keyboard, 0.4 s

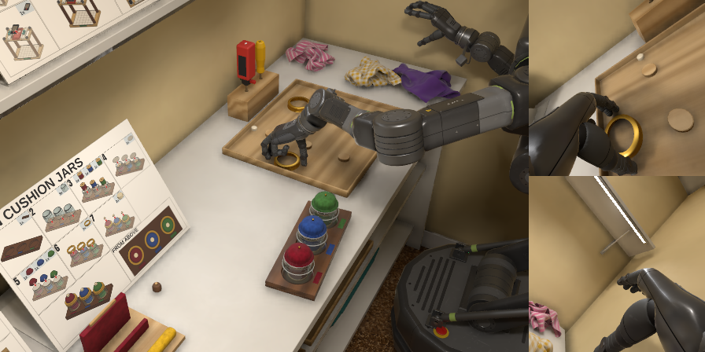R 466 843 1789, -70 41 59, -43 -90 11, 96, tips 15 -12 123, 21 106 124, 4 106 125, -13 107 122, -28 104 102. L 57 1001 1325, 0 100 0, 93 0 -36, 84, tips 15 1 126, 24 -97 126, 6 -98 126, -10 -40 66, -22 -39 59. Base. Camera 1025, 0 63 78, 100 0 0

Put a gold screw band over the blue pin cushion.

L> f2 x16 thumb 0 -5 0 index 0 5 0 middle 0 6 0 ring 0 0 -3 little 0 0 -2
